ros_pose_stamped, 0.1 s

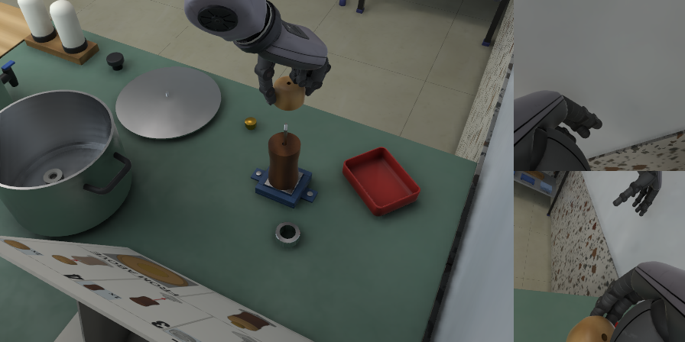R 370 -265 167, 0 0 -100, 81 59 0, 42, tips 15 16 124, 23 74 125, 5 73 125, -12 42 57, -27 39 52. L 637 -18 204, 0 0 -100, -100 0 0, 96, tips 15 12 123, 26 -105 124, 5 -106 125, -16 -106 122, -40 -102 103. Base. Camera 411 -810 644, -11 62 -78, 99 15 -2
right_pose: {position: {x: 0.3699, y: -0.2652, z: 0.1667}, orientation: {x: -0.455, y: -0.890, z: 0.000, w: 0.001}}
right_gripper: {position: 0.0423}
right_thumb: {thumb_x: 0.0145, thumb_y: 0.0159, thumb_z: 0.1244}
right_index: {index_x: 0.0229, index_y: 0.0735, index_z: 0.1254}
right_middle: {middle_x: 0.0050, middle_y: 0.0729, middle_z: 0.1252}
right_ring: {ring_x: -0.0116, ring_y: 0.0416, ring_z: 0.0568}
right_little: {little_x: -0.0275, little_y: 0.0389, little_z: 0.0523}
left_pose: {position: {x: 0.6369, y: -0.0177, z: 0.2037}, orientation: {x: -0.707, y: 0.707, z: 0.000, w: 0.000}}
left_gripper: {position: 0.0960}
left_thumb: {thumb_x: 0.0150, thumb_y: 0.0120, thumb_z: 0.1231}
left_index: {index_x: 0.0259, index_y: -0.1054, index_z: 0.1244}
left_middle: {middle_x: 0.0050, middle_y: -0.1062, middle_z: 0.1253}
left_ring: {ring_x: -0.0161, ring_y: -0.1063, ring_z: 0.1217}
left_little: {little_x: -0.0397, little_y: -0.1020, little_z: 0.1032}
base: {forward: 0.0000, left: 0.0000, turn_left: 0.000}

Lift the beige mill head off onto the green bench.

right_pose: {position: {x: 0.3700, y: -0.2325, z: 0.1267}, orientation: {x: -0.455, y: -0.891, z: 0.000, w: 0.000}}
right_gripper: {position: 0.0277}
right_thumb: {thumb_x: 0.0166, thumb_y: 0.0350, thumb_z: 0.1214}
right_index: {index_x: 0.0219, index_y: 0.0640, index_z: 0.1243}
right_middle: {middle_x: 0.0050, middle_y: 0.0649, middle_z: 0.1225}
right_ring: {ring_x: -0.0116, ring_y: 0.0422, ring_z: 0.0556}
right_little: {little_x: -0.0274, little_y: 0.0395, little_z: 0.0510}
left_pose: {position: {x: 0.6369, y: -0.0181, z: 0.2039}, orientation: {x: -0.707, y: 0.707, z: 0.000, w: 0.000}}
base: {forward: 0.0000, left: 0.0001, turn_left: 0.000}
